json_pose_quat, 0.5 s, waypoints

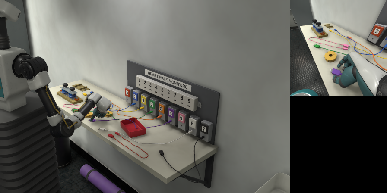R 410 -184 886, -18 50 -85, 94 33 0, 18, tips 15 24 124, 15 70 125, 7 44 74, -10 40 66, -21 39 59. Base. Camera -950 -1375 1829, 79 47 -41, 51 -86 1
{"arm": {"position": [0.410, -0.184, 0.886], "rotation": [0.226, -0.554, -0.785, -0.161], "gripper": 0.018, "thumb": [0.015, 0.024, 0.124], "index": [0.015, 0.070, 0.125], "middle": [0.007, 0.044, 0.074], "ring": [-0.010, 0.040, 0.066], "little": [-0.021, 0.039, 0.059]}, "base": [0.000, 0.000, 0.000]}

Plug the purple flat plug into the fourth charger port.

{"arm": {"position": [0.411, -0.184, 0.873], "rotation": [0.226, -0.554, -0.785, -0.160], "gripper": 0.017, "thumb": [0.014, 0.026, 0.124], "index": [0.015, 0.068, 0.125], "middle": [0.006, 0.044, 0.074], "ring": [-0.010, 0.040, 0.065], "little": [-0.021, 0.039, 0.058]}}
